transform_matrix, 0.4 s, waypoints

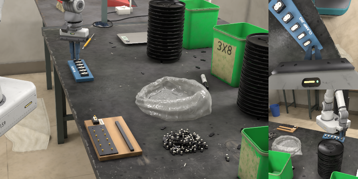R 206 437 804, 0 0 -100, -99 -12 0, 9. Camera 919 -1003 1385, -27 87 -42, 95 31 3
matrix: 0.122 -0.993 -0.002 0.206 -0.993 -0.122 -0.001 0.437 0.001 0.002 -1.000 0.804; gripper: 0.009

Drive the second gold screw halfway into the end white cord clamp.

matrix: 0.123 -0.992 -0.001 0.205 -0.992 -0.123 -0.001 0.437 0.001 0.002 -1.000 0.804; gripper: 0.000
